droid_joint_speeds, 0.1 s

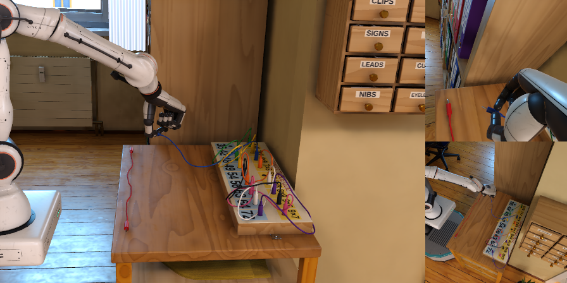R joints -28 -2 120 25 37 -52, 472 327 859, -9 9 -99, 67 74 0, 0, tips 24 54 154, 26 79 156, 9 64 89, -15 60 80, -31 60 73. Torso joints 332. Base. Camera 454 -1250 1438, 12 93 -35, 99 -11 5

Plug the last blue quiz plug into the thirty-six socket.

[-0.16, -0.01, -0.48, -1.02, 0.15, 0.60, 1.00, 0.000, 0.013, -0.011, 0.001, -0.020, -0.010, 0.000, 0.000, 0.000, 0.000, 0.000, 0.000, 0.000, 0.000, 0.000, 0.000, 0.000, 0.000, 0.00]
